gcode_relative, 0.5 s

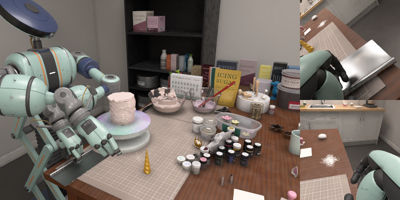R 694 -242 154, 26 43 -86, 87 -50 2, 12, tips 18 28 106, 17 66 108, 6 44 74, -10 40 66. L 443 -216 5, 0 1 -100, -100 9 1, 18, tips 17 -24 106, 17 -70 107, 6 -43 75, -10 -40 66. Camera 1085 -707 553, -47 80 -36, 87 50 -1

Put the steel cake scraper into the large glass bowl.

T1 G91 G1 X0.0 Y0.0 Z0.0 A0.0 B0.0 C0.0 S11.6
T2 G91 G1 X-0.6 Y0.3 Z-5.7 A0.0 B0.0 C0.0 S18.2
